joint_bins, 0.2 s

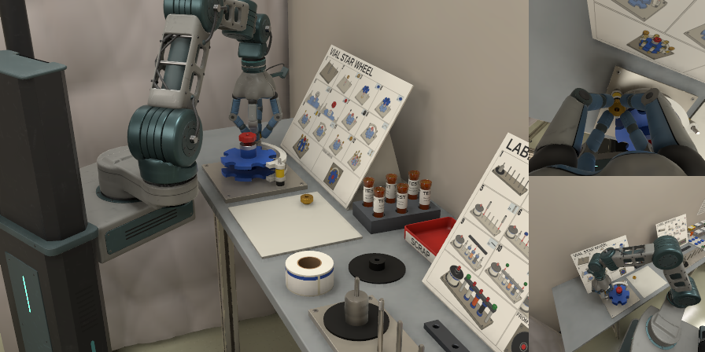R joints 98 -117 26 90 0 63 163, 433 -24 87, 0 0 -100, -80 -60 0, 23, tips 0 -20 156, 21 0 157, 0 21 156, -21 0 157. Torso joints 574. Base. Camera -757 -1177 687, 66 63 -40, 68 -73 -4

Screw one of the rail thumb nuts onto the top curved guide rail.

127 129 128 128 128 128 125 14 128 119 131 141 127 134 128 140 134 115 127 135 128 128 128 128
